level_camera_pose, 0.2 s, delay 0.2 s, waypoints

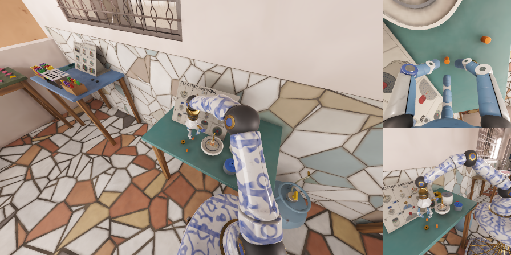R 9 651 519, 0 100 -2, -99 -1 -15, 34, tips 0 -25 146, 22 13 146, -21 12 146. Base. Camera 1528, 0 75 66, 100 0 0
R502663380500600498401499485034t500500500i500500500m500500500 B500500500

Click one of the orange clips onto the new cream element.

R502665380499600499401499486034t500501500m501499500
